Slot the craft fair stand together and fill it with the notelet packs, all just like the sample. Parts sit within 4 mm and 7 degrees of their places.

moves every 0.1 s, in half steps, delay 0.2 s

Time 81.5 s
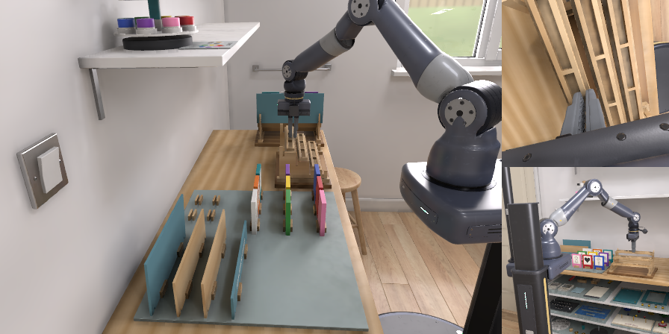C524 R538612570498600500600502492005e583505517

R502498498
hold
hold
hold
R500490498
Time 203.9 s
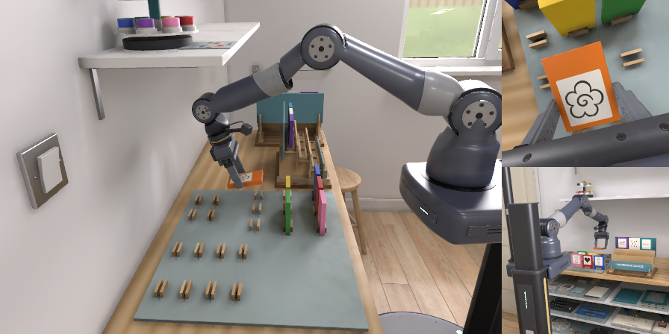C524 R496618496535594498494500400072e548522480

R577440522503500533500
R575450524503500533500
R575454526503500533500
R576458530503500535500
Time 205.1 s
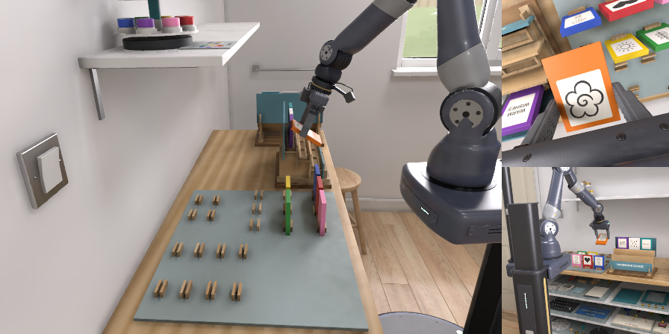C524 R541589519460592503492500400072e607473479

R526488577503500533500
R517492582505500535500
R513494583505500535500
R507498584505500535500
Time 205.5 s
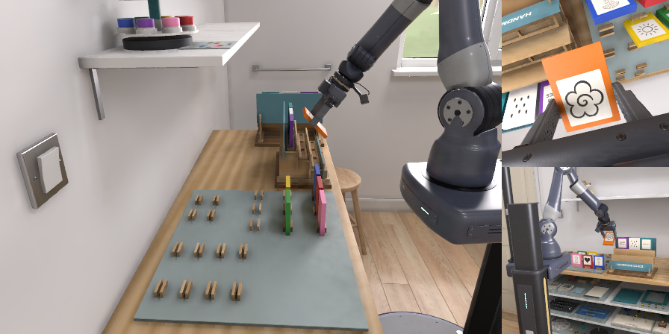C524 R549586534439579505492500400072e613474487

R503502585505500535500
R498506587505500535500
R497510583503500533500
R495518584503500535500
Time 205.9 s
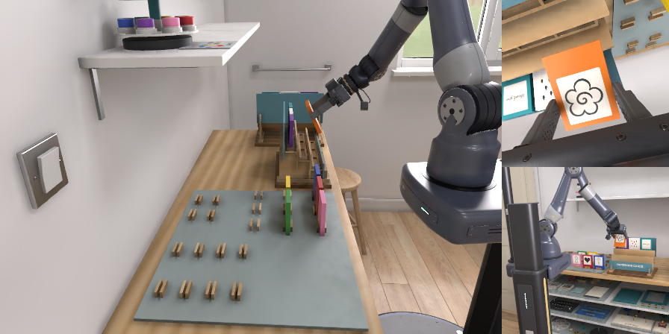C524 R551585554420559507492500400072e614481504

R493524584505502535500
R493528584503502535500
R491530580503500531500
R493534570502500523500
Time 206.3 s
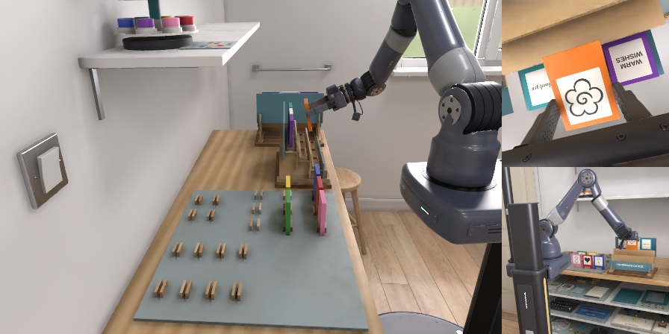C524 R549589572407537508492500400072e615496524

R493534556502502512500
R497530534
R498526516
R499518504500500500500
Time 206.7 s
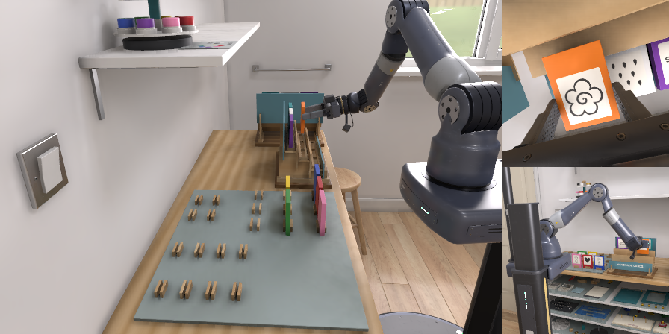C524 R548597588402520508492500400072e615514538

R500510500
R500504498
hold
hold
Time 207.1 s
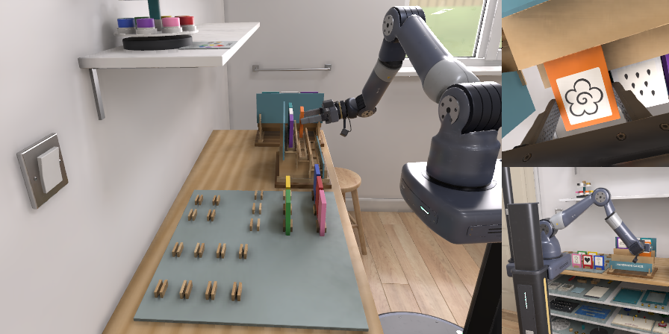C524 R548601590402520508492500400072e614519540

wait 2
R499500496
hold
R499498496500500502500
hold
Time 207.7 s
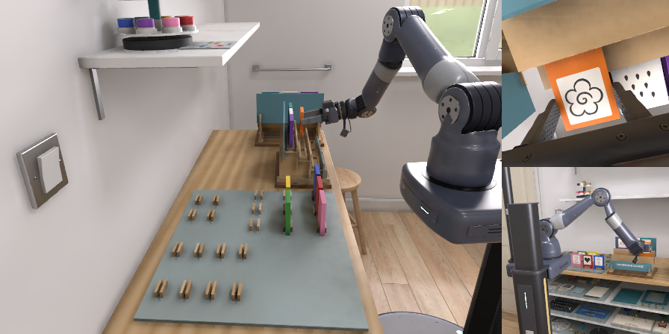C524 R547601590402520509491500400072e614519540

hold
R502500498500500498500
R502502498501498496500
R502504498501498496500
hold
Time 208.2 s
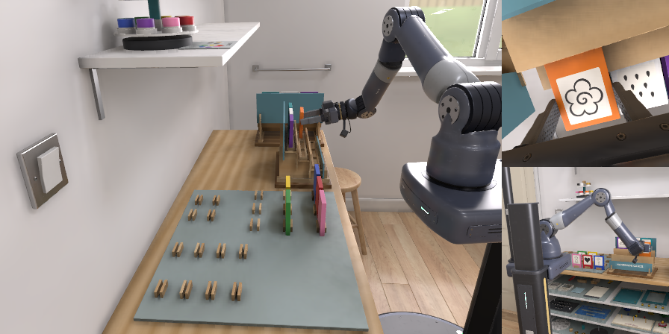C524 R547601590402519508491500400072e614519540

R500502498500500498500
hold
hold
hold
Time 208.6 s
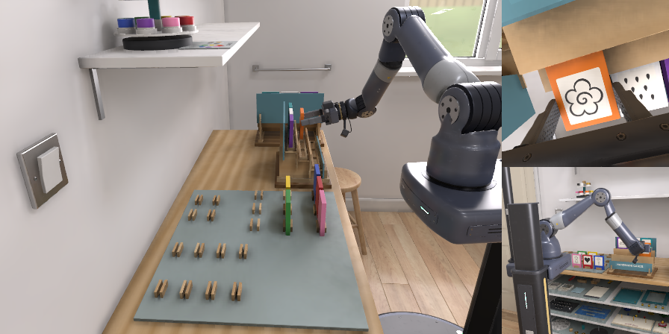C524 R548602590403522508492501400072e614519540

hold
R500498498500498500500
R500502498
R500504498
R500506498
R500506498
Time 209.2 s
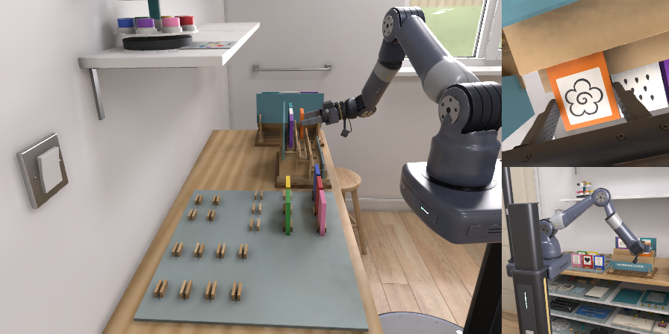C524 R548603590403522507493501400072e614519540

R500506498
R500508498
R500508498
R500506498
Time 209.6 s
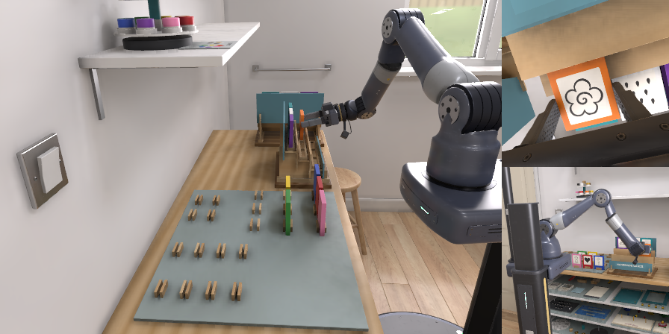C524 R548604590403522507493501400072e614520541

hold
R500502498500500500500
hold
hold
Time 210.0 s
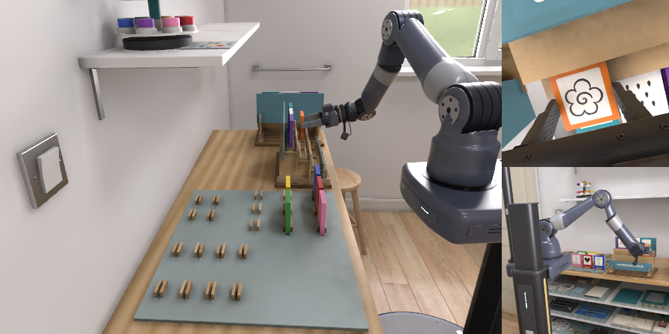C524 R548605590403521507493500400072e614521541

R500498498
hold
R500498498500500500500
hold
R500500498500500500513
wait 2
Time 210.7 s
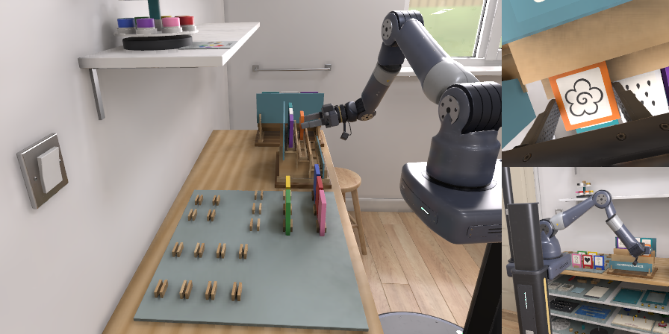C524 R548605590403521507493500400072e614521541

hold
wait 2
R505498497
R513498496
R523492496
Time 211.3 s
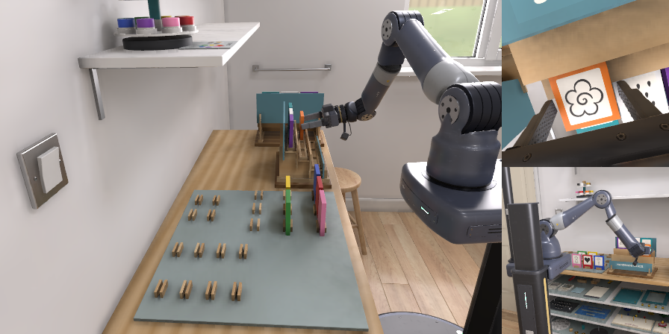C524 R548605590403521507493500400085e614521541

R531486495
R530486493
R524490490
R524494477496498497500
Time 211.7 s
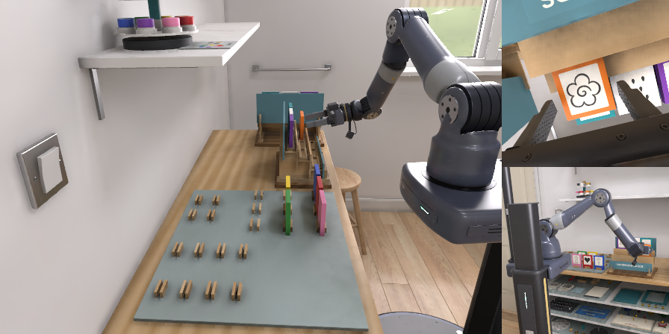C524 R553603589403521507493500400085e617520541

R528498462493498495500
R533504444491492491500
R533506434494486485460
R532506428497484481460
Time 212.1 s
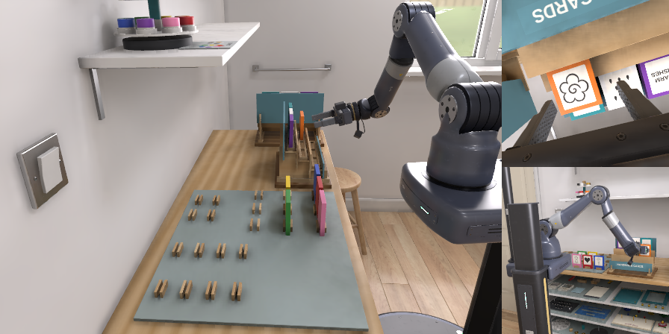C524 R559603583403524505494497400085e621516539

R528506423499482480460
R521508420499482478460
R513508419500482476463
R507508420502484476500
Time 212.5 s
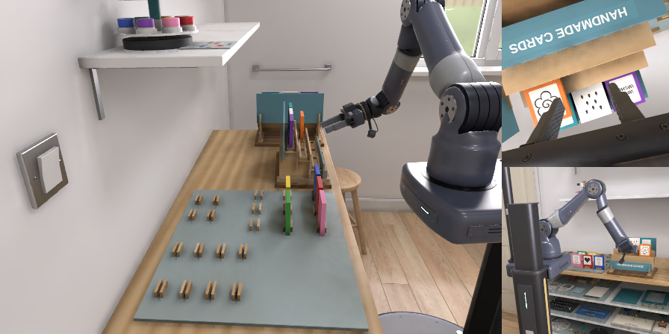C524 R566605568408538493506495400058e624508535

R503508419502484476500
R498508421502484476500
R494508424504484476500
R490508423504486476500
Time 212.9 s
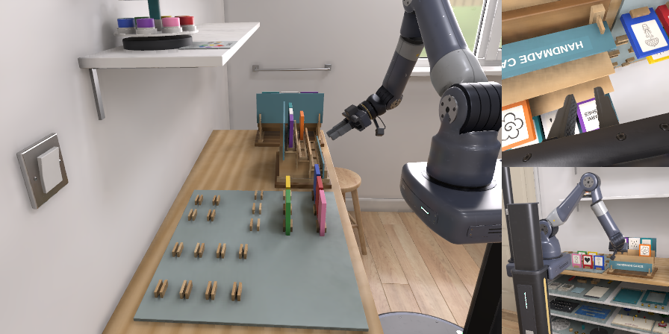C524 R567607551417554483516494402025e622499528

R490508421504488476500
R488508423504488474500
R488508425504488474500
R485508429506490475500
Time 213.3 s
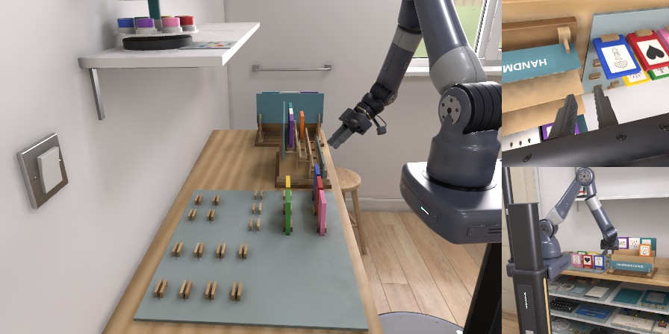C524 R566609534430568478525493403025e616491519

R485508427508488475500
R483506426512482478500
R485506431515476480500
R486506445516476486500
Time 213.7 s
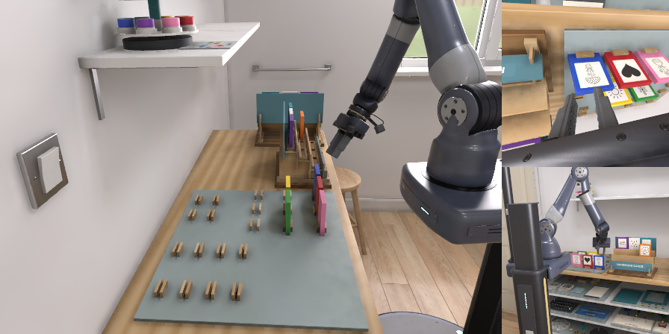C524 R562611518447581476532493406025e608484507

R488504458516476490500
R491502464513478492500
R491502466513478492500
R491502466511478492500
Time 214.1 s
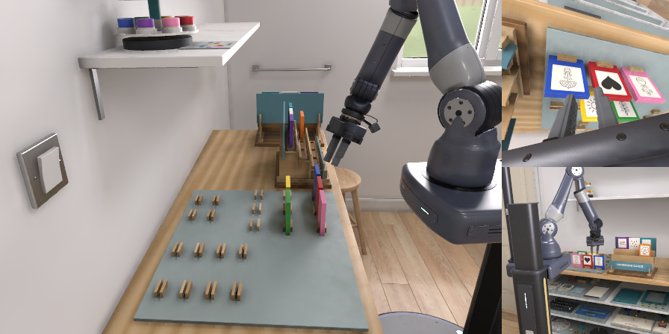C524 R560612506459589478548501412025e602481497

R491502464511478492500
R491502464511476494500
R491502466511476494500
R491502468511478492500
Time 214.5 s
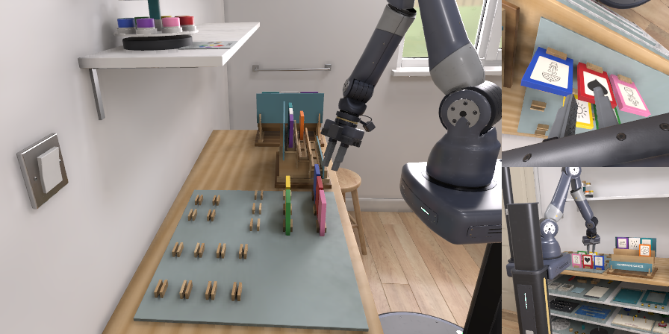C524 R558613499468593481562505422025e598479491

R491502466511478492500
R491502466511476492500
R491502466511476492500
R490502472509476493500
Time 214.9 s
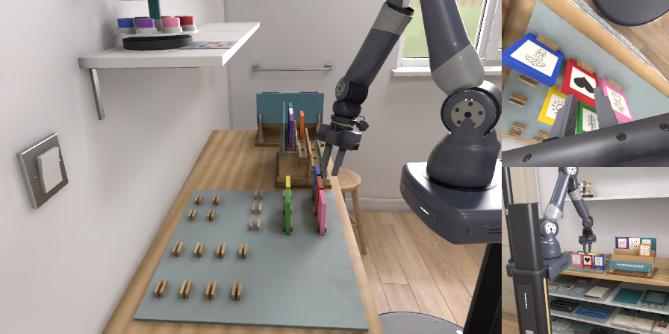C524 R556613491477596484575507435025e595478484

R492500476509476495500
R494500477509476495500
R496500477507476495500
R495502479507476495500
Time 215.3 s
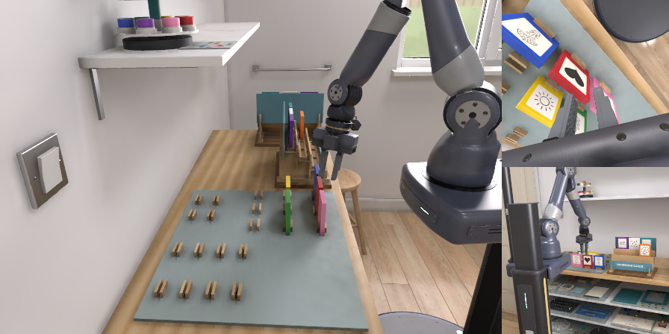C524 R554614485485598489586508450025e592478479

R493502479507474493500
R492502472509472493500
R491500468509470493500
R491500468509470491500
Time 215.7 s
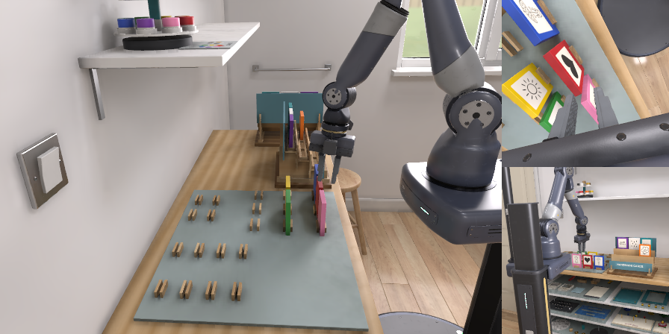C524 R553614480491599492595506468025e590478475

R489500468507472491500
R488502464505482493500
R488502462505492495500
R491500470502496498500
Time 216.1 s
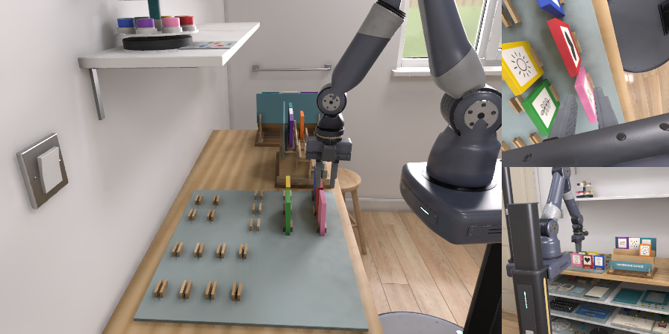C524 R550614473498600498599502489025e587479469

R494500485
R499500496498498500500
hold
hold
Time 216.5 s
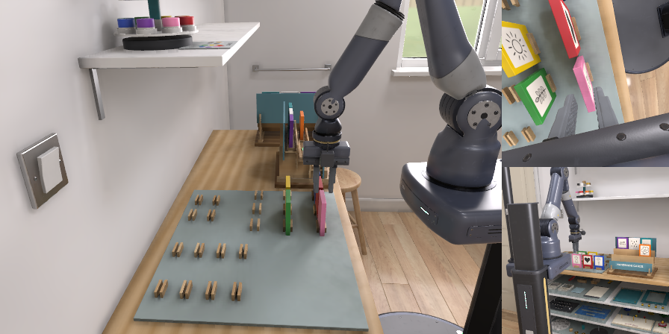C524 R548615467500600500600500492025e585480464

hold
hold
hold
R504500503
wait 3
